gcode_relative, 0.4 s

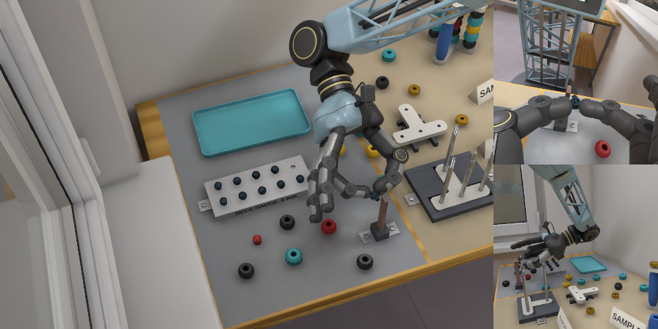R 503 209 880, -93 -7 -36, -13 98 16, 7, tips 0 -17 159, 30 94 176, 0 14 160, -30 94 176. Base. Camera -47 462 1715, 62 -6 -78, -19 -98 -8

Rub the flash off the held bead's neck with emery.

G91 G1 X9.3 Y-7.5 Z-0.8 A-3.6 B-2.4 C-7.8 S0.0
